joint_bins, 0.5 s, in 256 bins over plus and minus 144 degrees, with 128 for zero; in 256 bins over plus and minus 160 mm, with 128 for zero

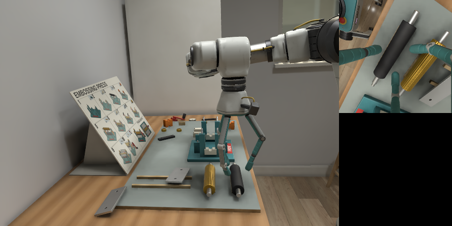R joints 87 25 -82 114 -96 97 -82, 392 17 60, 0 0 -100, 99 -17 0, 55, tips 0 -34 199, 30 17 199, -29 17 199. Torso joints 277. Base. Camera 556 721 379, -1 -97 -23, -100 2 -6

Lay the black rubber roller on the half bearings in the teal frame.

126 128 127 128 126 127 127 80 128 128 128 128 128 128 128 128 128 128 128 128 128
